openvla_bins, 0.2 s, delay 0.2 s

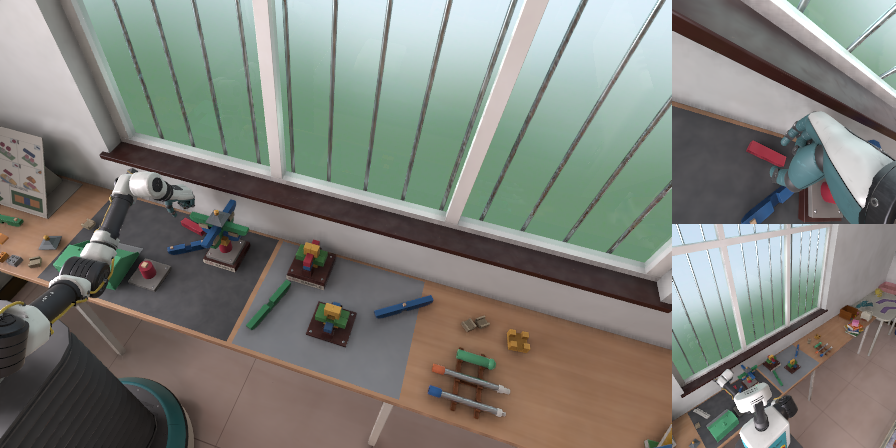R -535 -49 1454, -13 68 73, 56 -55 62, 22, tips 15 21 124, 16 72 125, 6 43 75, -10 40 67, -22 39 60. Base. Camera 1228, 4 -64 -77

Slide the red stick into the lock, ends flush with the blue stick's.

129 132 135 130 129 124 58 128 128 128 128 128 128 128 128 128 128 128 128 128 128 128 128 128 128
